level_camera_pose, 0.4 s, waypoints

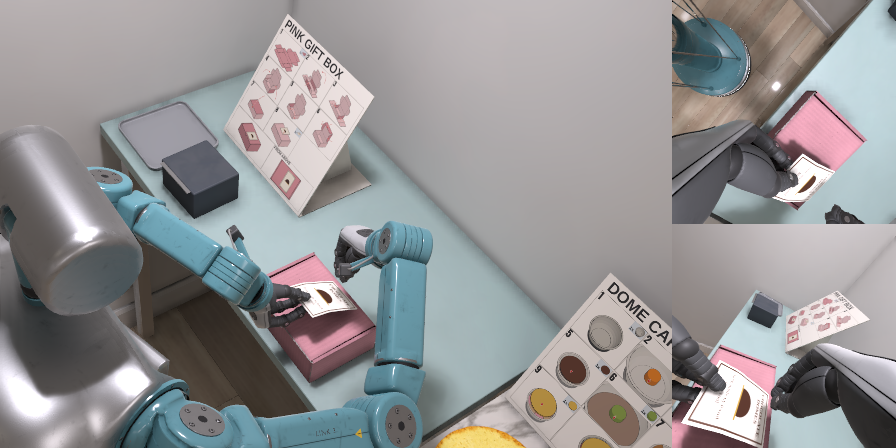R 149 1169 934, -14 99 -4, -26 0 96, 0, tips 15 43 125, 21 53 125, 4 50 125. L 78 1190 886, 80 35 48, 30 -94 18, 0, tips 16 -41 124, 22 -52 126, 4 -52 125. Base. Camera 1319, 9 74 67, 99 -11 0
R537792483486599496474500596000t500500500i500500500m500500500 L520797472580535548530406518000t500500500i500500500m500500500 B500500500

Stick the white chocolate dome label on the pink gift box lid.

R538800484t500504499i500497499m500499499 L520803472575549545541413525000t501490496i499507497m500505497
